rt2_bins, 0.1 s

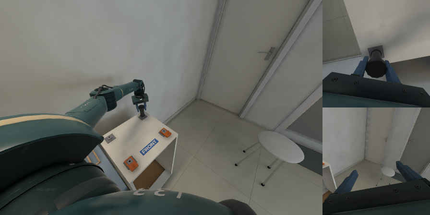R 245 -425 1066, 96 24 -12, 26 -89 38, 110. L 549 516 803, 0 -1 -100, -82 58 0, 45. Base. Head 33 39. Camera 101 47 1333, 65 42 -63, 54 -84 0

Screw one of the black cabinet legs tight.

0 128 128 128 128 128 128 0 128 128 128 128 128 128 169 128 128 128 128 128
